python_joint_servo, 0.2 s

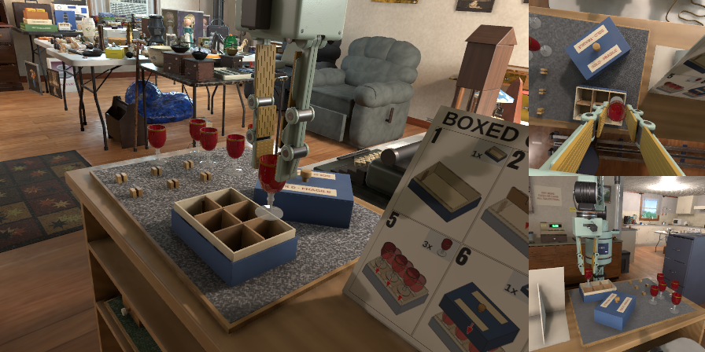R joints 23 52 82 0 46 -21, 865 -352 979, 0 0 -100, -3 -100 0, 41. Torso joints 219. Base. Camera 514 -716 1169, 62 68 -40, 76 -65 7
arm.servo_j([0.397, 0.906, 1.436, -0.004, 0.803, -0.368])
arm.gripper.move(0.041)
torso.move(0.219)
base.move(0.000, 0.000, 0.000)

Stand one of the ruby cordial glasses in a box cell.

arm.servo_j([0.397, 0.942, 1.446, -0.004, 0.754, -0.367])
arm.gripper.move(0.039)
